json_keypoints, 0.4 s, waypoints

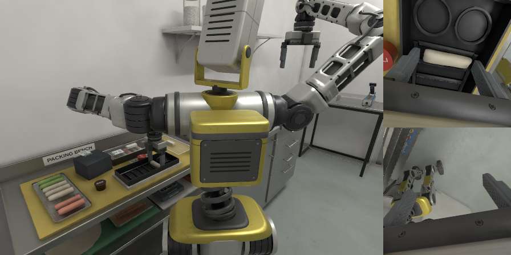R 301 -356 481, 0 0 -100, 0 -100 0, 110. L 346 227 38, 0 1 -100, -75 -66 0, 85. Base. Camera -533 111 537, 94 -6 -35, -6 -100 0
{"right": {"points": [301.0, -356.0, 601.2, 301.0, -291.0, 481.2, 301.1, -421.0, 481.2]}, "left": {"points": [346.2, 226.4, 157.6, 306.7, 192.2, 37.4, 385.6, 261.9, 37.8]}, "base": [0.0, 0.0, 0.000]}

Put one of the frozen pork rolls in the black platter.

{"left": {"points": [346.3, 226.4, 163.6, 305.3, 190.9, 43.4, 387.3, 263.2, 43.8]}}
